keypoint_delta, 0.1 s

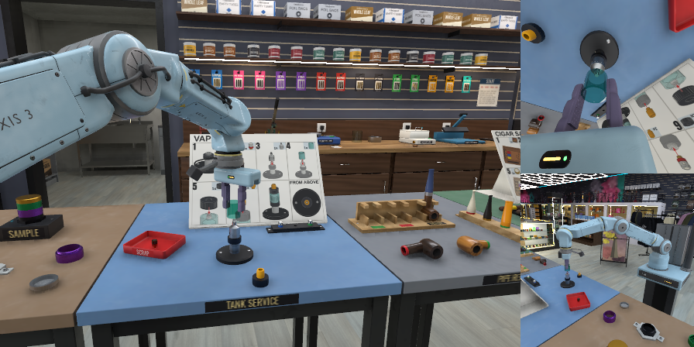R -74 219 704, -1 100 0, -84 -1 54, 32. Camera 348, 0 20 98, 100 -1 0

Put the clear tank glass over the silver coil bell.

R500512500496500502504500498
